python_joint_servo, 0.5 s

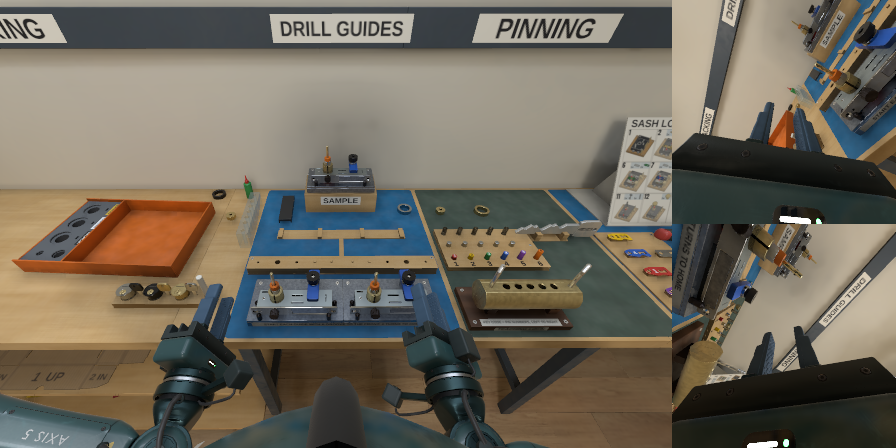R joints 10 46 -71 133 -66 -76 131, 382 -149 150, 100 1 -1, 0 74 67, 29. L joints 49 55 -114 135 -59 -95 -149, 378 192 150, 100 0 0, 0 -24 -97, 29. Torso joints 462. Base. Head 0 41. Camera 113 0 548, 75 0 -66, 0 -100 0
right.servo_j([0.180, 0.811, -1.248, 2.329, -1.154, -1.329, 2.284])
right.gripper.move(0.029)
left.servo_j([0.850, 0.965, -1.987, 2.363, -1.031, -1.666, -2.602])
left.gripper.move(0.029)
torso.move(0.462)
base.move(0.000, 0.000, 0.000)
head.move(0.001, 0.722)

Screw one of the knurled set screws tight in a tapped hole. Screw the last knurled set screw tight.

finish()
